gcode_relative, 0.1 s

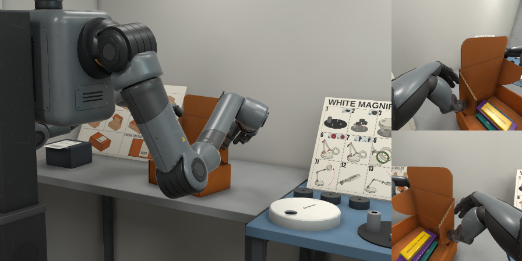R 586 -133 147, 9 64 -76, 96 14 23, 41, tips 17 18 123, 26 75 125, 6 75 125, -13 40 67. L 609 84 149, -4 -64 -76, -93 31 -21, 43, tips 17 -15 124, 26 -75 125, 6 -75 125, -13 -40 66. Base. Camera -765 -1060 494, 77 60 -19, 62 -79 1

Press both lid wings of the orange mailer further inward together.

T1 G91 G1 X0.0 Y5.0 Z-3.4 A2.1 B1.7 C-1.0 S34.5
T1 M100 (thumb) -0.2 1.2 0.0
T1 M100 (index) -0.2 -1.7 0.0
T1 M100 (middle) 0.0 -1.6 0.0
T2 G91 G1 X-1.0 Y-5.5 Z-2.8 A-1.9 B1.9 C0.6 S35.0
T2 M100 (thumb) -0.1 -2.1 0.0
T2 M100 (index) -0.2 1.6 0.0
T2 M100 (middle) 0.0 1.6 0.0
